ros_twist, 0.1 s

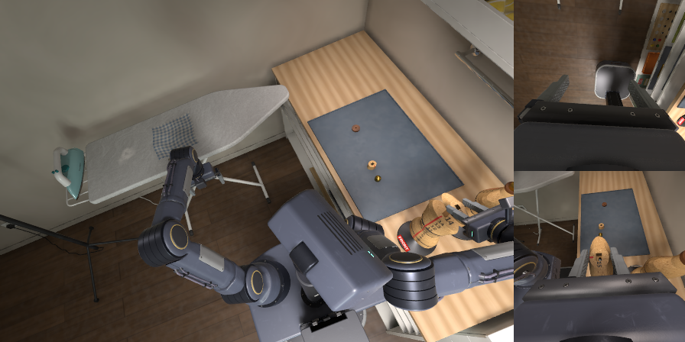R 23 -469 393, 77 2 -64, 1 -100 -1, 40. L 443 221 301, 0 0 -100, 0 -100 0, 110. Base. Camera -107 17 1260, 48 1 -87, -32 -93 -19

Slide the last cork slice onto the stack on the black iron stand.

right_twist: {linear: {x: 0.007, y: 0.000, z: -0.059}, angular: {x: 0.00, y: 0.00, z: 0.00}}
right_gripper: {position: 0.037}
left_twist: {linear: {x: 0.000, y: 0.000, z: 0.000}, angular: {x: 0.00, y: 0.00, z: 0.00}}
left_gripper: {position: 0.110}
cmd_vel: {linear: {x: 0.000, y: 0.000}, angular: {z: 0.00}}
